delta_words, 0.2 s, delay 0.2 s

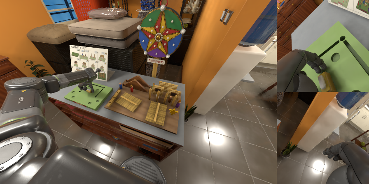R 504 148 145, 0 100 0, 50 0 87, 96, tips 15 -12 123, 21 106 124, 4 106 125, -13 107 122, -28 104 102. L -425 564 552, -3 100 -5, 93 1 -36, 59, tips 15 -9 125, 24 -83 126, 6 -83 126, -10 -40 64, -21 -39 57. Base. Head 20 46. Camera 609, 0 73 68, 100 0 0

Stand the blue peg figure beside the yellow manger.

R tipaway 0 L right 9 up 31 away 2 open 1t500500500i500500500m500500500r500500502l500500502 E500500
